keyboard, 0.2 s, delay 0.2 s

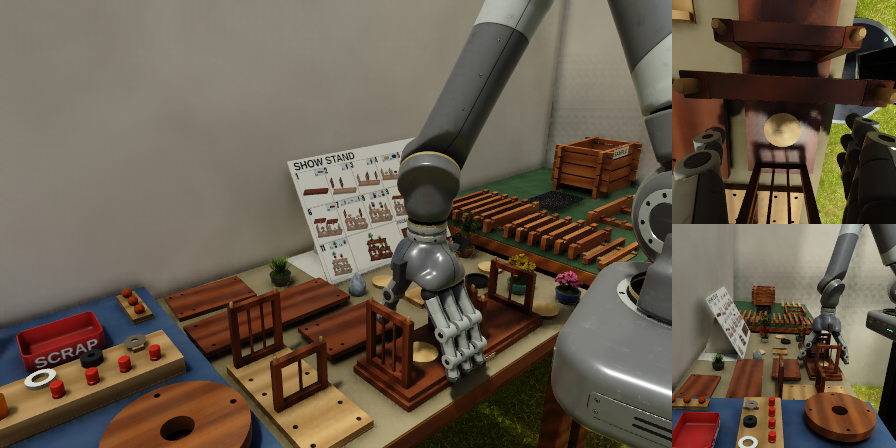R 131 459 693, 0 100 0, 62 0 -79, 152, tips 0 -92 176, 30 90 178, 0 89 178, -30 90 178. Base. Camera 524, -1 35 94, 100 3 0

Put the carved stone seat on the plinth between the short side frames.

> d4 r38 w7 e2 x28 thumb 0 6 0 index 0 -10 0 middle 0 -8 0 ring 0 -9 0
